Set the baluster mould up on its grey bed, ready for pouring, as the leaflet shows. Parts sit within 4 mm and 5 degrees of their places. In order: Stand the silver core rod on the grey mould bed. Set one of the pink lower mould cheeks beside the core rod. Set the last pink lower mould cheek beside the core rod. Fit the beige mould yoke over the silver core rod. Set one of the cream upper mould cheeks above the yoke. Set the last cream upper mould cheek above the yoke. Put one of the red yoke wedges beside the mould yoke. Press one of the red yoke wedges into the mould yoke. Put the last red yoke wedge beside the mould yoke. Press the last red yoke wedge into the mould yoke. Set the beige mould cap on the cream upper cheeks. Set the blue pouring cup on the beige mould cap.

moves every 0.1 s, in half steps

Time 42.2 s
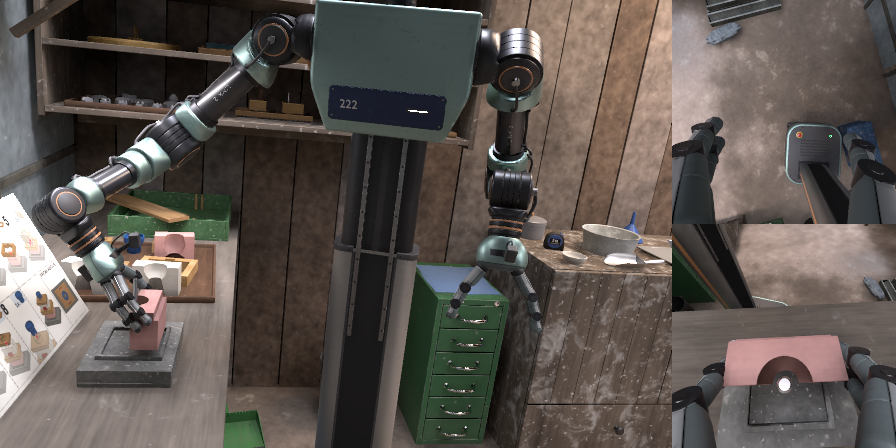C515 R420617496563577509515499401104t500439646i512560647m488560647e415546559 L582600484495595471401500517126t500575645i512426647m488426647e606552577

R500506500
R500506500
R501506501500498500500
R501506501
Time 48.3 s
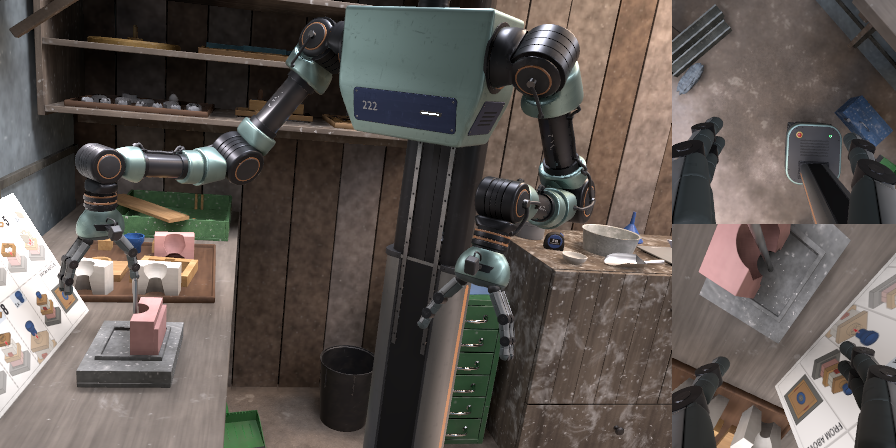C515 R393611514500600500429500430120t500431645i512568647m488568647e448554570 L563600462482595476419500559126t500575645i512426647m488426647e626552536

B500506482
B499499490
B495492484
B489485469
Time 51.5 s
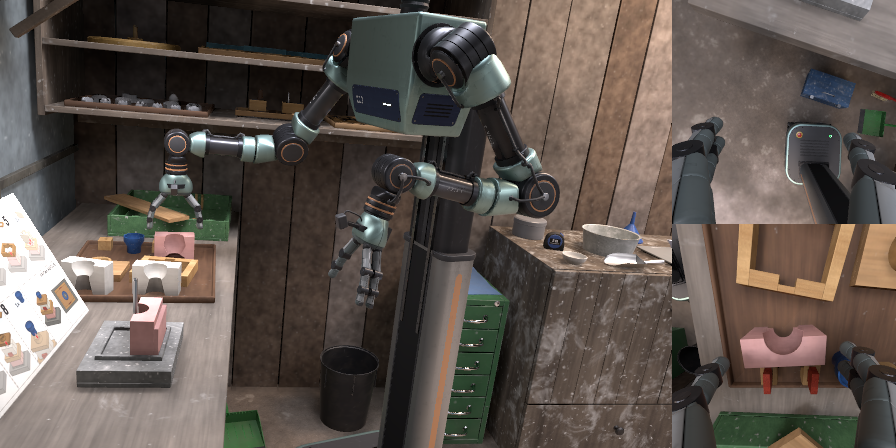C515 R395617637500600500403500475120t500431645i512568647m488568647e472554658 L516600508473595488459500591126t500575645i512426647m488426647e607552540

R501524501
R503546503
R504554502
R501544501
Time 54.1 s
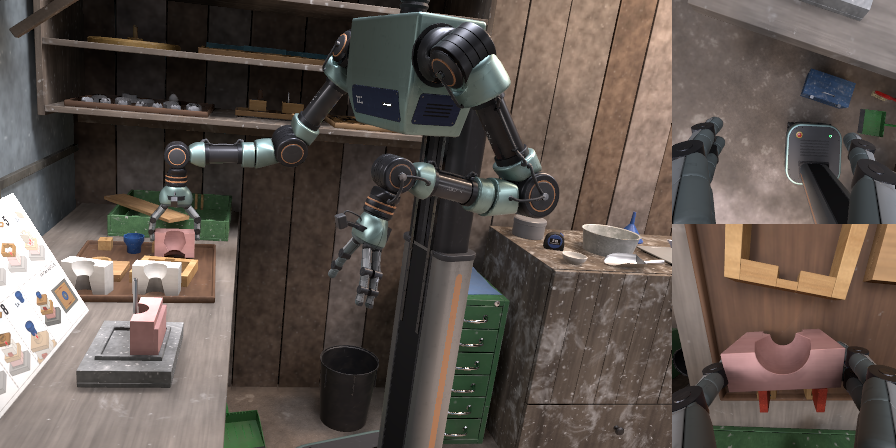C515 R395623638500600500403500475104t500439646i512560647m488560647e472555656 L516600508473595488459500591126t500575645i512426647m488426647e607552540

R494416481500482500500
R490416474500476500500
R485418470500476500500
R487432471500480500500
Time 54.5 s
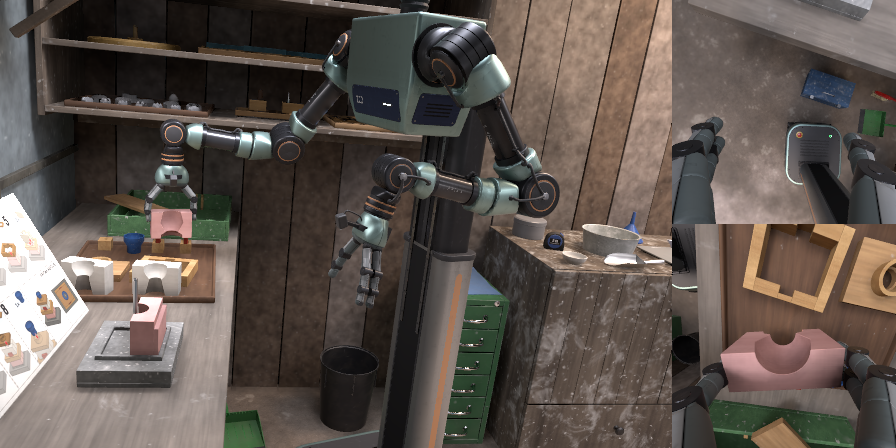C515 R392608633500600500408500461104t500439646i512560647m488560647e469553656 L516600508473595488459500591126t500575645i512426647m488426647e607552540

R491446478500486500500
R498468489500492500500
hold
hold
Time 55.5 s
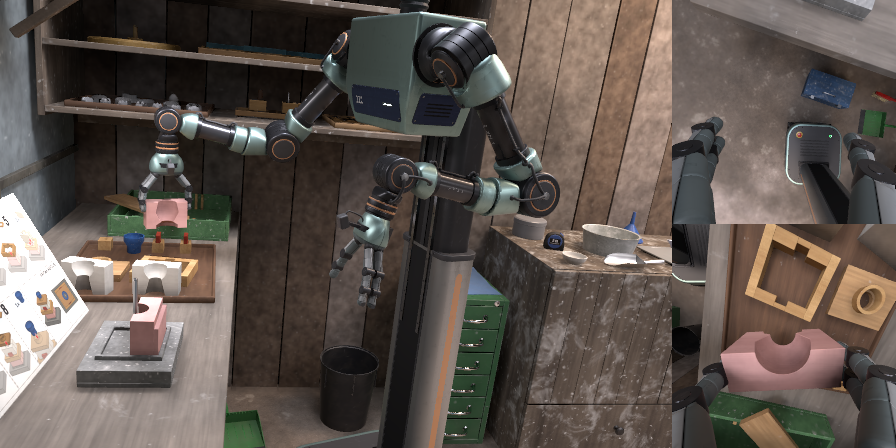C515 R390601628500600500412500453104t500439646i512560647m488560647e465552653 L518600507473595487457500590126t500575645i512426647m488426647e608552541

B502498542
B502498552
B502497562
B502497569
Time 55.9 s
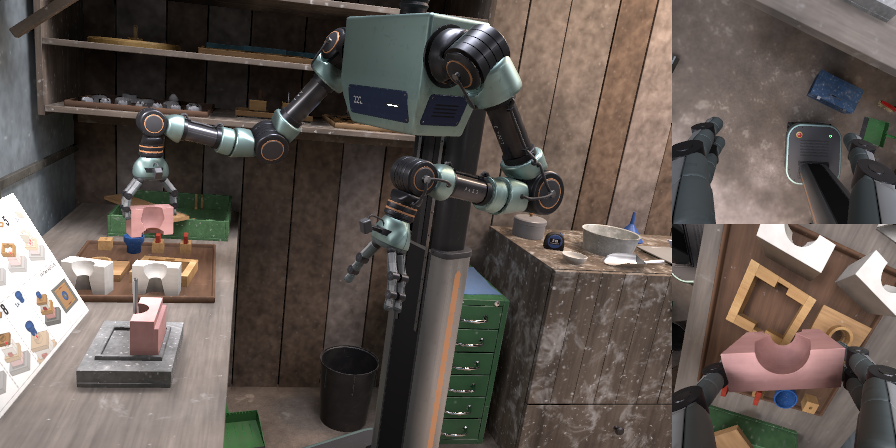C515 R386601605500600500419500441104t500439646i512560647m488560647e457552640 L529600504475595484445500584126t500575645i512426647m488426647e614552549

B502497577
B502497580
B503497584
B503497583
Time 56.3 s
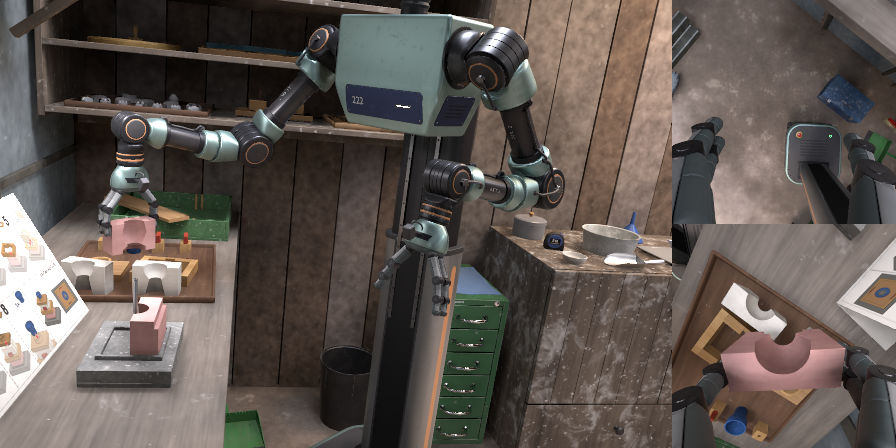C515 R386601569500600500434500425104t500439646i512560647m488560647e447552619 L548600502479595479428500569126t500575645i512426647m488426647e621552565

B503497581
B502497578
B502497571
B502498563
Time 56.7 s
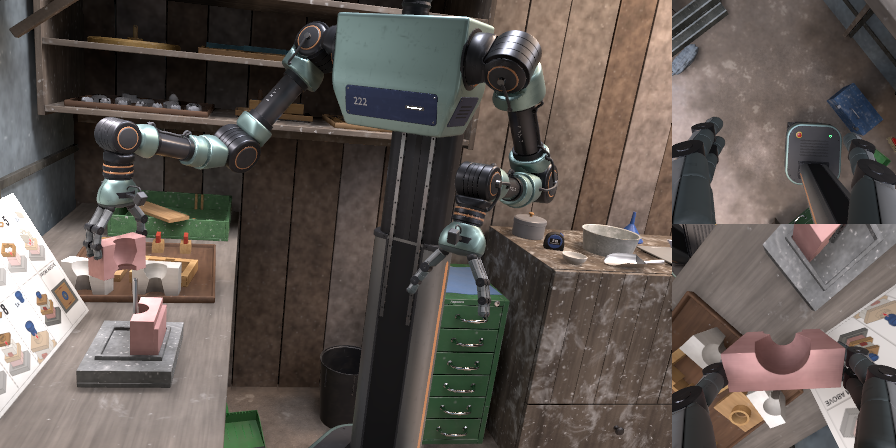C515 R394601533500600500452500412104t500439646i512560647m488560647e443552596 L566600503485595475415500552126t500575645i512426647m488426647e624552581

B502498555
B501498543
B501498532
B500499519
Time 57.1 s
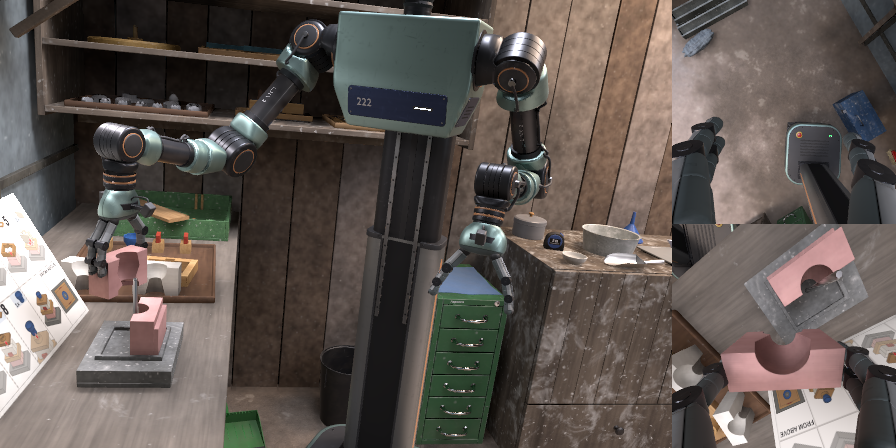C515 R402601513500600500464500407104t500439646i512560647m488560647e442552582 L577600506488595473408500540126t500575645i512426647m488426647e624552591

hold
hold
hold
hold
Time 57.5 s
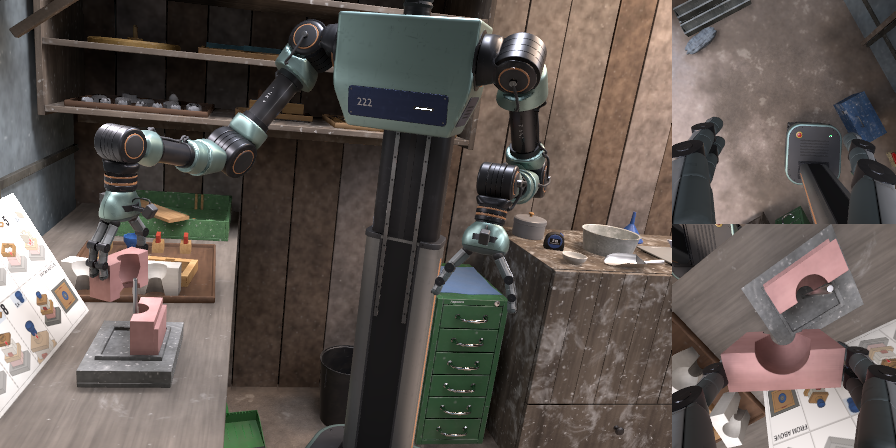C515 R403601512500600500465500406104t500439646i512560647m488560647e442552580 L578600507488595473408500539126t500575645i512426647m488426647e624552592

hold
R499502482500490500500
R494510462500478500500
R491512443499468501500
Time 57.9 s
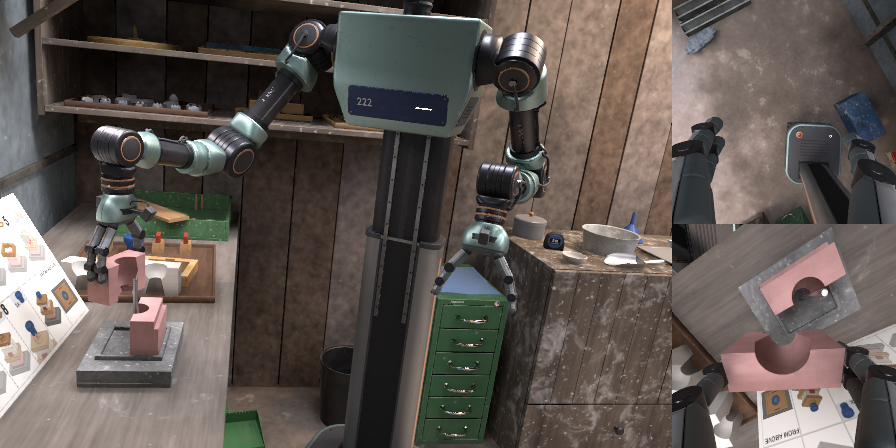C515 R402603508501600500472500404104t500439646i512560647m488560647e443551576 L578600507488595472408500539126t500575645i512426647m488426647e624552592

R486512439500466503500
R494518440500466503500
R506528448499466501500
R524536467499466501500
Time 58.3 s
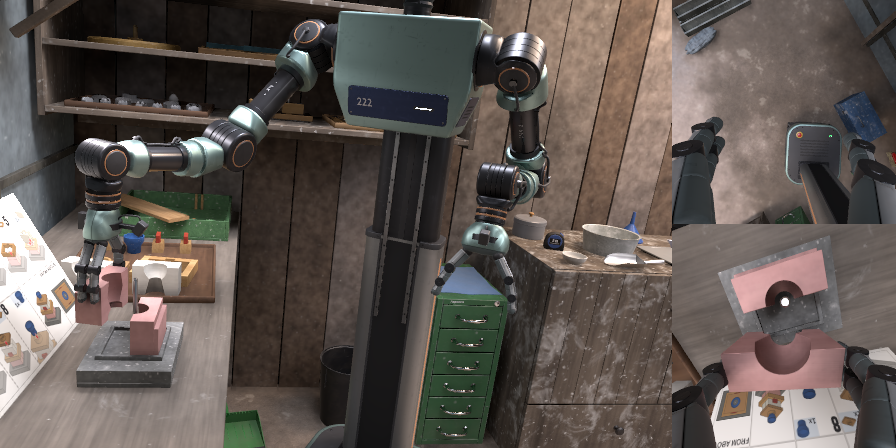C515 R401608496500600500496500400104t500439646i512560647m488560647e445545563 L578600507488595473408500539126t500575645i512426647m488426647e624552592

R534538484499468501500
R540536498499476501500
R537530504499482501500
R523514504499490501500
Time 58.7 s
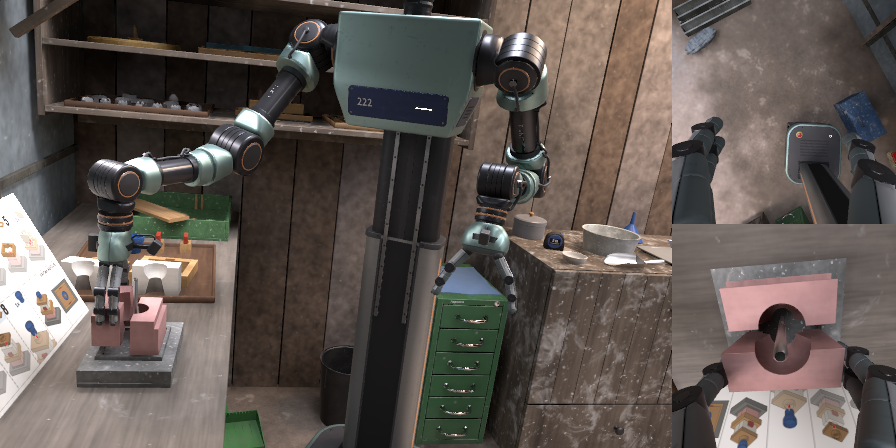C515 R408616494499600499514499401104t500439646i512560647m488560647e450548562 L578600507488595473408500539126t500575645i512426647m488426647e624552592

hold
hold
hold
R504496502
R507496502
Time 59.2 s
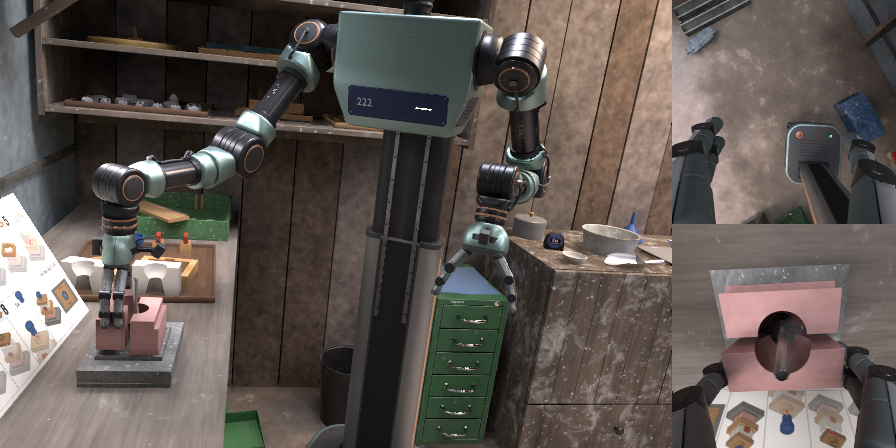C515 R409617494499600499516499401104t500439646i512560647m488560647e450548562 L578600507488595473408500539126t500575645i512426647m488426647e624552592

R511498503
R511498503501500499500
R511502503
R504502502
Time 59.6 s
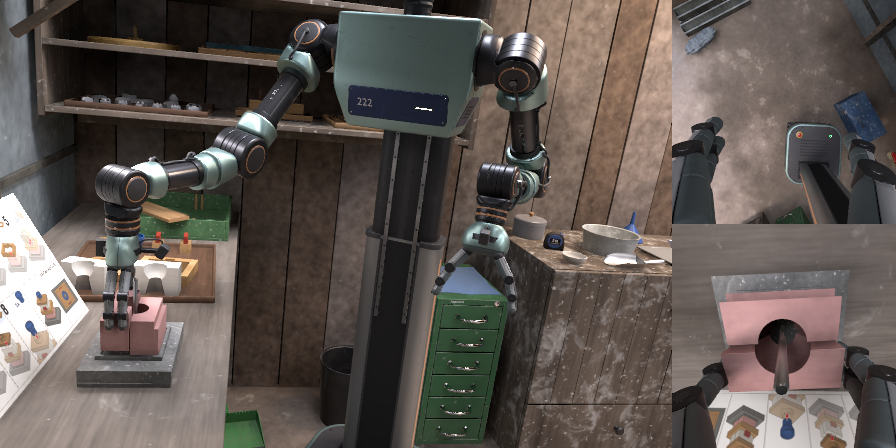C515 R411617494500600499516499401104t500439646i512560647m488560647e451549562 L578600507488595473408500539126t500575645i512426647m488426647e624552592

R503504503
R500504503
R501506501
R501506501
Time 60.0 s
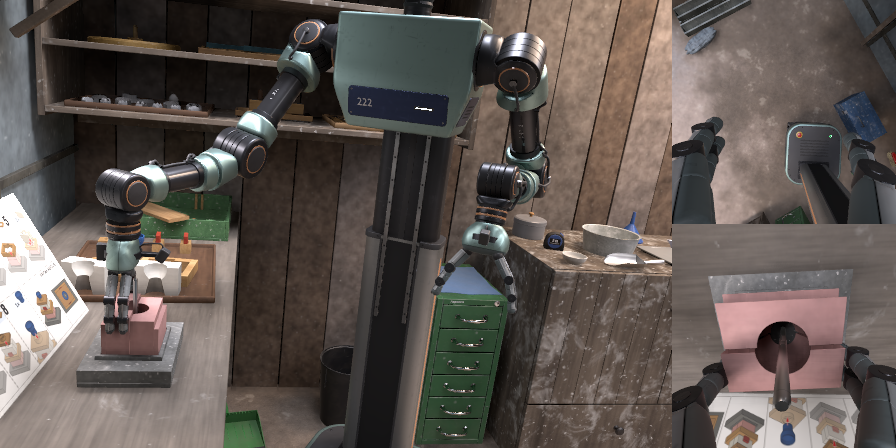C515 R411619494500600499516499401104t500439646i512560647m488560647e451549562 L578600507488595473408500539126t500575645i512426647m488426647e624552592

R501504501
R501504501
R501502501
hold
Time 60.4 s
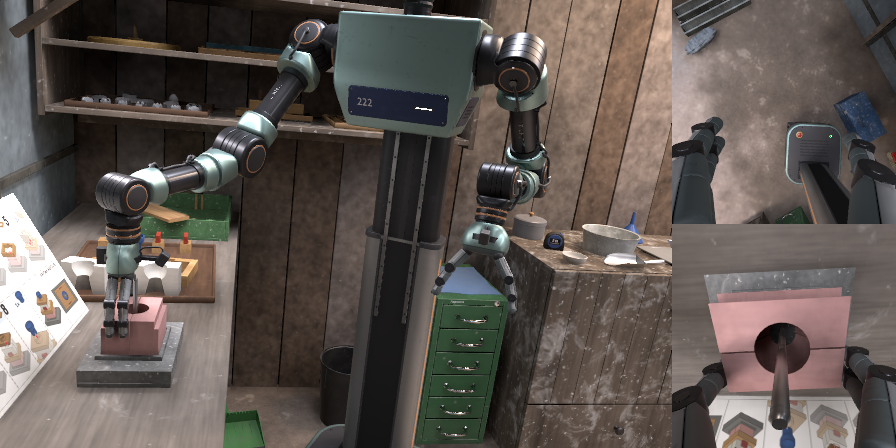C515 R411621494500600499516499401104t500439646i512560647m488560647e451549562 L578600507488595473408500539126t500575645i512426647m488426647e624552592

hold
R501502501t500520501i500479502m500479502
Rt500507502i500496502m500496502
Rt500483495i500516496m500516496
Rt500467486i500534487m500535487
Rt500466484i500534486m500534486
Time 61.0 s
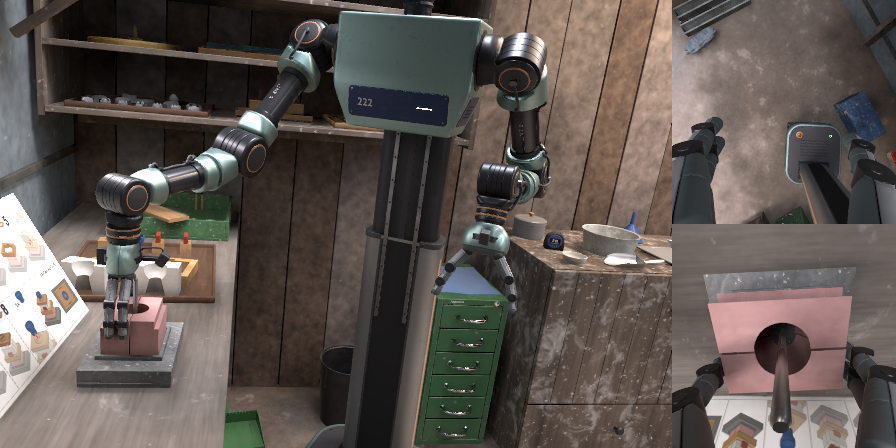C515 R411621494500600499516499401126t500425642i512573645m488573645e451548561 L578600507488595473408500539126t500575645i512426647m488426647e624552592

Rt500475485i500525487m500525487
R501496501i500515490m500515490
Rt500494494i500509493m500509493
Rt500496497
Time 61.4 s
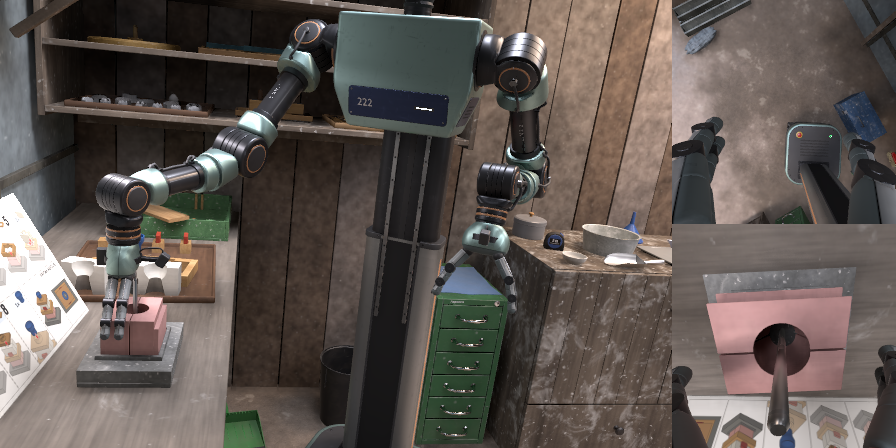C515 R411621494500600499516499401126t500401628i512600630m488600630e451548561 L578600507488595473408500539126t500575645i512426647m488426647e624552592

R500478503t500507506i500490506m500490505
R498444504500500497500t500511510i500487508m500487508
R488420517502502493500t500512510i500487509m500487509
R472416534503504489500t500512509i500489507m500488508
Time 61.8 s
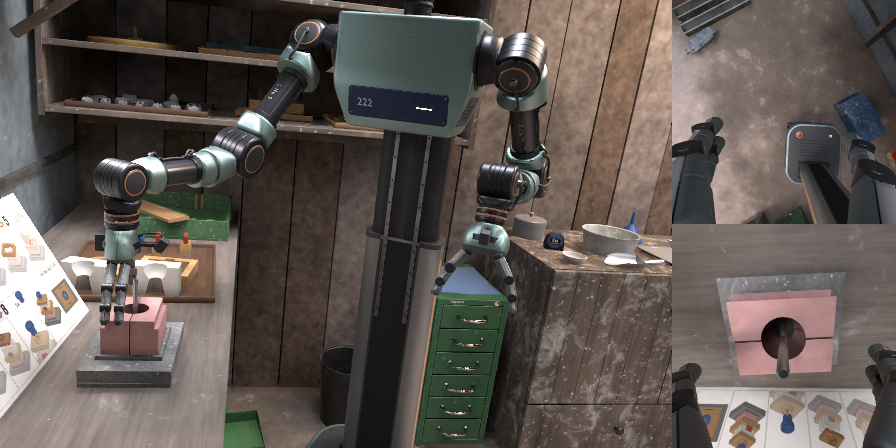C515 R410612495502600500515499401126t500408635i512590637m488590636e450549563 L578600507488595473408500539126t500575645i512426647m488426647e624552592

R456432558503504486500t500513509i500487509m500487509
R444462577502502484500t500503502i500497502m500497502
R440490594502502484500t500511505i500491504m500491504
R443506600502504487500t500504502i500495502m500495502
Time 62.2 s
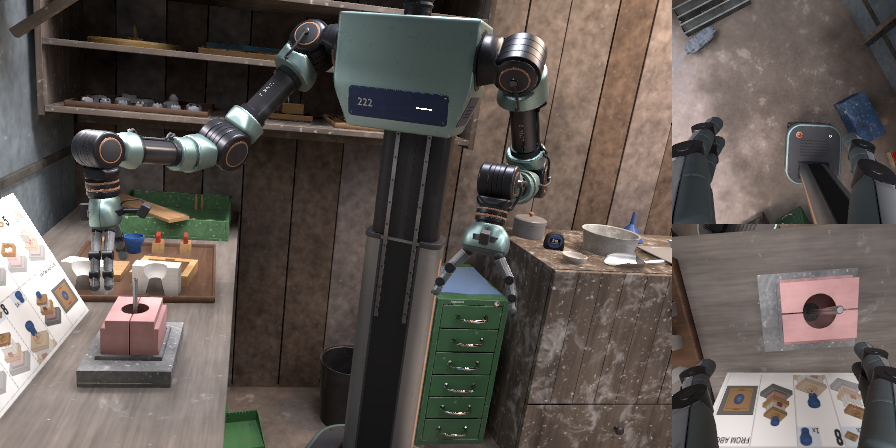C515 R400603509512599501513500401126t500418641i512581643m488581642e439547573 L578600507488595473408500539126t500575645i512426647m488426647e624552592

R450516604502504487500t500503502m500495503
R457520606502504484500t500500501
R464520608502502484500t500503501i500498501m500498501
R469522611502502487500t500515505i500489504m500489504
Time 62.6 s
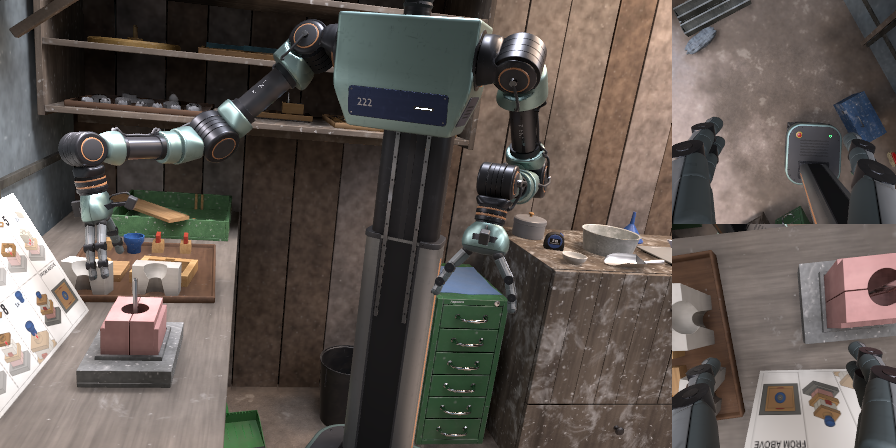C515 R390607530522598502511500401126t500422644i512576645m488577645e430544589 L578600507488595473408500539126t500575645i512426647m488426647e624552592

R477520610502504487500t500503501i500500501m500498501
R484518611500504486500t500497499i500502500m500502500
R490514616500504486500
R497512617502502484500
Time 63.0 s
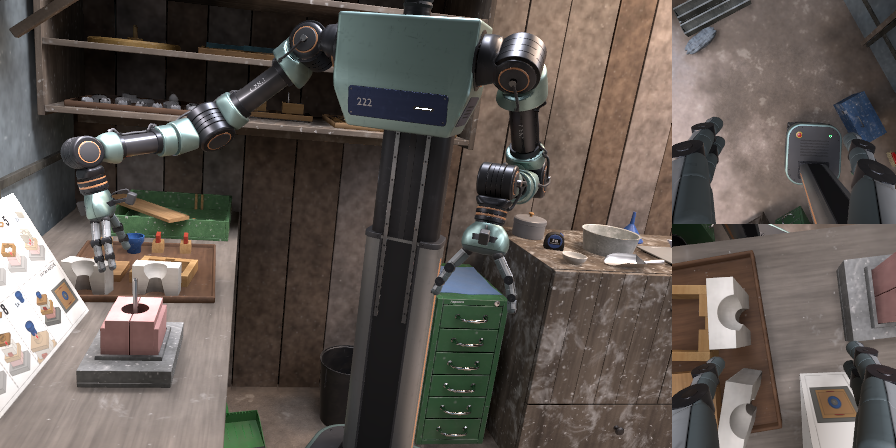C515 R386612553531595502508499400126t500424645i512576646m488575646e425540605 L578600507488595473408500539126t500575645i512426647m488426647e624552592

R505508616502502484500m500501499
R512504615502504487500
R520500615502504487500
R527498614500504486500
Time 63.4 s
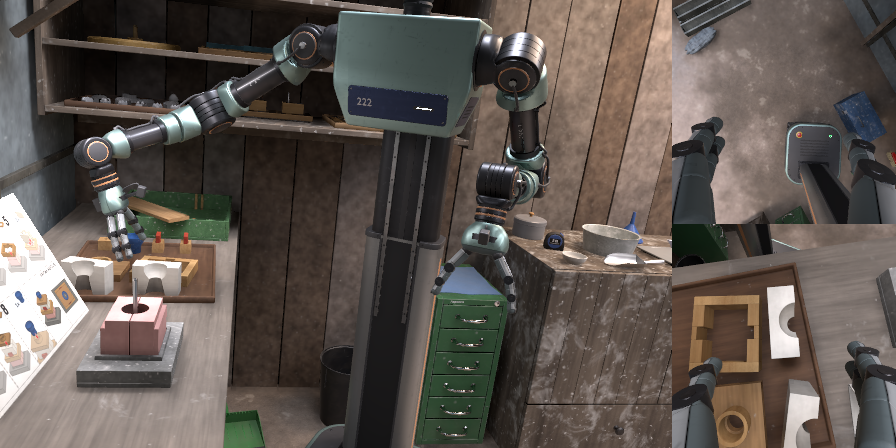C515 R388613577540592502506500400126t500423644i512576646m488576645e422532623 L578600507488595473408500539126t500575645i512426647m488426647e624552592

R533498609500502486500
R539498606500502486500
R541506593500502486500
R536520571502504487500
